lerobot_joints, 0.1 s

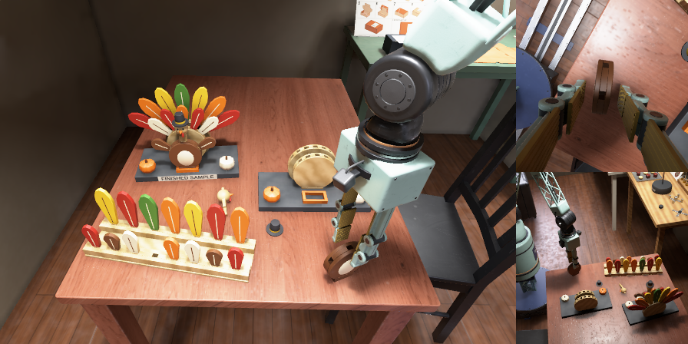R joints 44 24 132 0 24 -67, 419 -368 113, 0 0 -100, 40 -92 0, 50. Torso joints 6. Base. Camera 608 4 616, 0 -76 -65, -100 -1 2
{"j1.pos": 43.5, "j2.pos": 23.6, "j3.pos": 132.0, "j4.pos": 0.4, "j5.pos": 24.5, "j6.pos": -67.2, "grip.pos": 29, "t1.pos": 5.8, "forward.pos": 0.0, "left.pos": 0.0, "turn_left.pos": 0.0}

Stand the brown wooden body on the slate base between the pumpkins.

{"j1.pos": 43.5, "j2.pos": 24.1, "j3.pos": 132.4, "j4.pos": 0.4, "j5.pos": 23.3, "j6.pos": -67.2, "grip.pos": 29, "t1.pos": 5.9, "forward.pos": -0.2, "left.pos": 0.0, "turn_left.pos": 0.0}
